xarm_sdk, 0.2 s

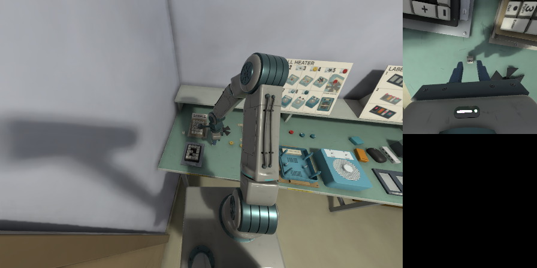R 487 75 43, 0 0 -100, 100 9 0, 33. Base. Camera -3 151 767, 60 1 -80, 1 -100 0
arm.set_servo_cartesian([487.2, 74.5, 42.8, -179.8, 0.3, 95.4])
arm.set_gripper_position(252)
base.move(0.0, 0.0, 0.0)

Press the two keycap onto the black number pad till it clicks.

arm.set_servo_cartesian([487.2, 75.6, 24.7, -179.8, 0.3, 95.5])
arm.set_gripper_position(232)
base.move(0.1, 0.0, 0.0)
